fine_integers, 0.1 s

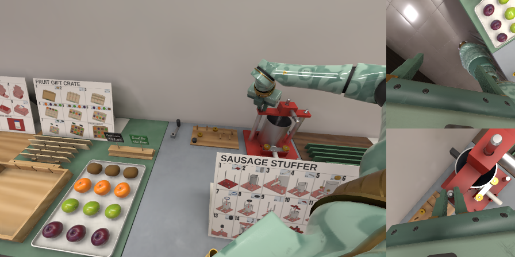R 446 -573 227, 14 -46 -88, -95 -30 0, 15. L 301 443 342, 1 0 -100, 0 -100 0, 110. Base. Camera 116 -41 624, 63 -36 -69, -49 -87 0
44643,-57318,22736,22469,-16449,5741,1484,30053,44261,34245,31375,-11,87,11000,0,0,0

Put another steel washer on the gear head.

44633,-57409,22700,22492,-16441,5615,2984,30066,44240,34249,31377,-10,84,11000,-1,3,2
